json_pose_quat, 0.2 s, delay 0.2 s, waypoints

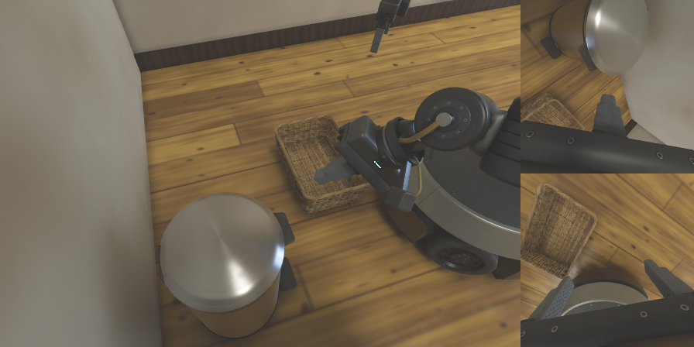R 441 -119 447, 0 0 -100, 0 -100 0, 110. L 400 486 503, 62 13 -77, 77 8 64, 0. Camera 350 792 902, 30 -52 -80, -88 -48 -2
{"right": {"position": [0.441, -0.119, 0.447], "rotation": [0.000, 1.000, 0.000, 0.000], "gripper": 0.110}, "left": {"position": [0.400, 0.486, 0.503], "rotation": [0.203, 0.621, 0.707, 0.271], "gripper": 0.000}}

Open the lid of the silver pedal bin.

{"right": {"position": [0.441, -0.119, 0.401]}, "left": {"position": [0.401, 0.486, 0.456], "rotation": [0.202, 0.617, 0.711, 0.272]}}
